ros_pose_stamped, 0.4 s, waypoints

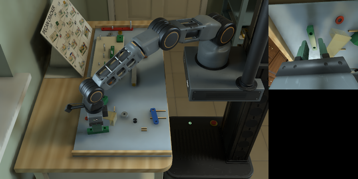R 562 360 56, -1 0 -100, 16 -99 0, 31. Base. Camera 375 1151 1025, 3 -71 -70, -100 -2 -2
pose: {position: {x: 0.5620, y: 0.3602, z: 0.0563}, orientation: {x: -0.997, y: -0.079, z: 0.002, w: 0.001}}
gripper: {position: 0.0315}
base: {forward: 0.0000, left: 0.0000, turn_left: 0.000}

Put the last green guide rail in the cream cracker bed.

pose: {position: {x: 0.5622, y: 0.3607, z: 0.0337}, orientation: {x: -0.997, y: -0.075, z: 0.002, w: 0.001}}
base: {forward: 0.0000, left: 0.0000, turn_left: 0.001}
